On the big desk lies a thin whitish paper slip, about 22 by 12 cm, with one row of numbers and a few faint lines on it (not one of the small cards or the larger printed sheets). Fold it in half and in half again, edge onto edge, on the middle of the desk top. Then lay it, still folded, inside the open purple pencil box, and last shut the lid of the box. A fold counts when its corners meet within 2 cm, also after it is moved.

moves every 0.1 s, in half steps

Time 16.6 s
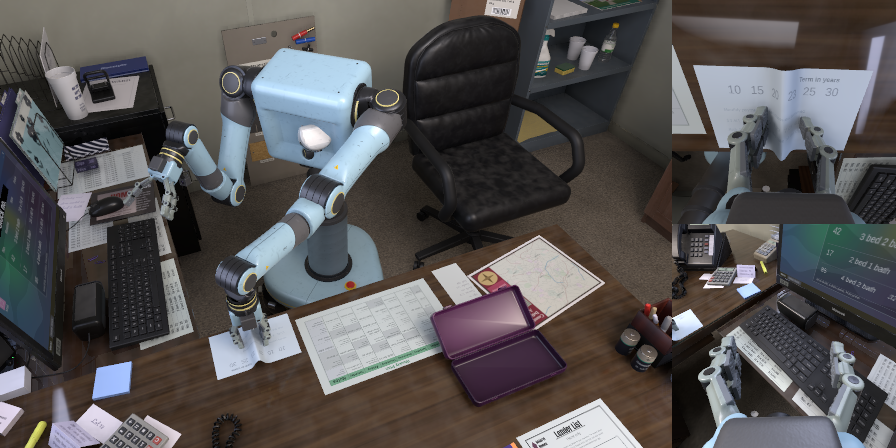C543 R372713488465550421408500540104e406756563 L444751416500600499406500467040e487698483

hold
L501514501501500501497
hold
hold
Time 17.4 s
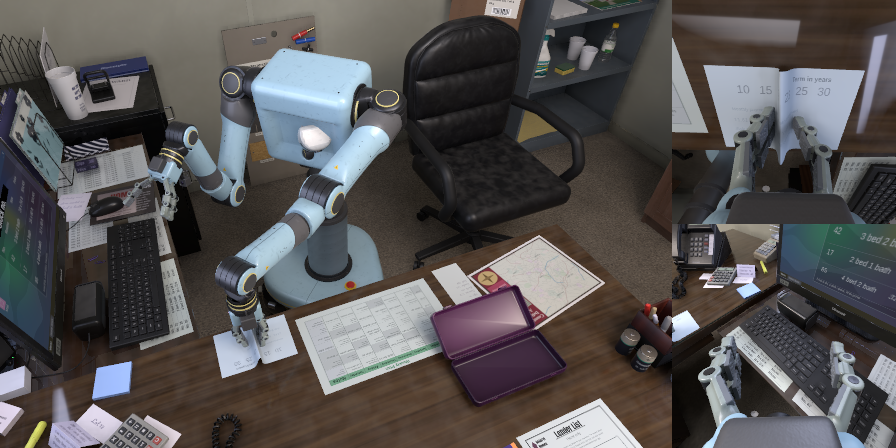C543 R372713488465550421408500540104e406756563 L444750416500600501406500467025e487698483

L499452501499500501497
L500438503
L500430500
L500416500
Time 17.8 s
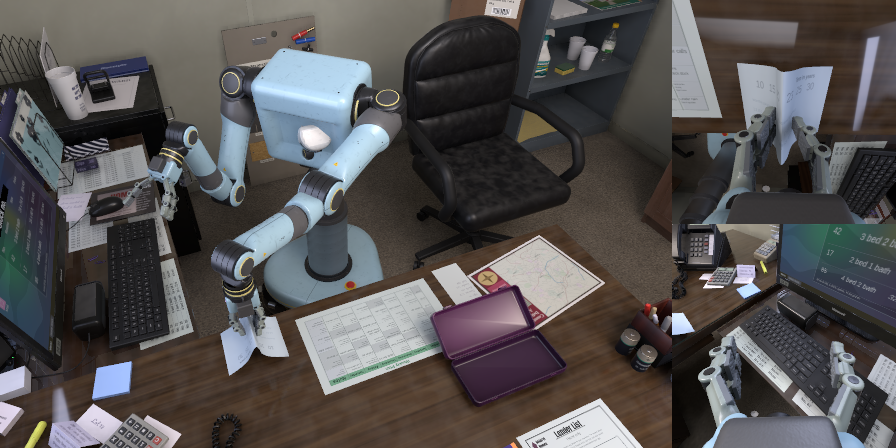C543 R372713488465550421408500540104e405756563 L444737416500600500406500467022e487695483

L501414501
L501440501
L501476501
hold
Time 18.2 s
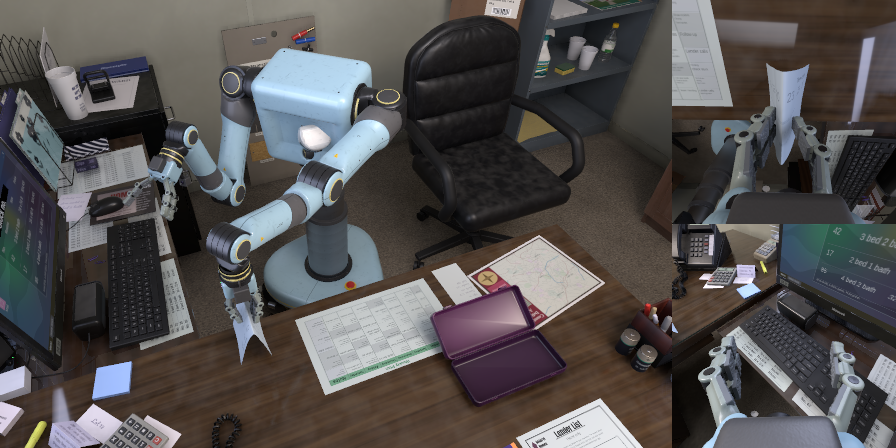C543 R372713488465550421408500540104e406756563 L444727416500600500406500467022e486687482

hold
hold
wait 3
L538498483494500500500
L577498464492498499497
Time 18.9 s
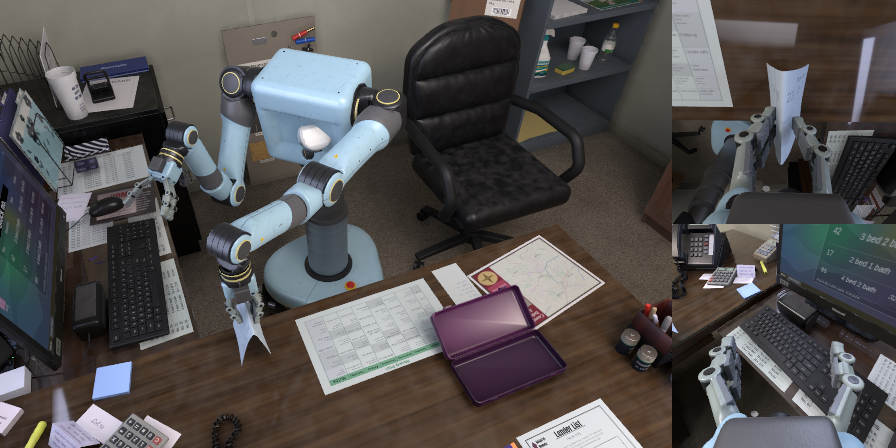C543 R372713488465550421408500540104e406756563 L444727416500600500406500467022e487689481

L602500452489498499496
L602498452487498501500
L599496455486498499500
L602496455487498498500
